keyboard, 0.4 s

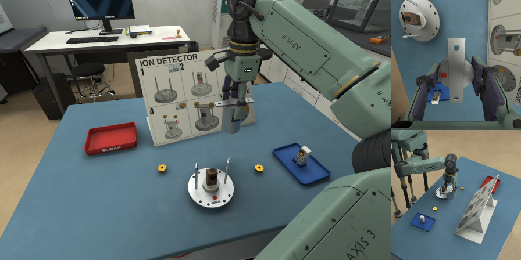R 106 291 447, -1 100 -1, -22 1 98, 53. Base. Head -9 40. Camera 489, 0 64 77, 100 0 0

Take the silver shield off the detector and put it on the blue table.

> d5 f80 w9 x9
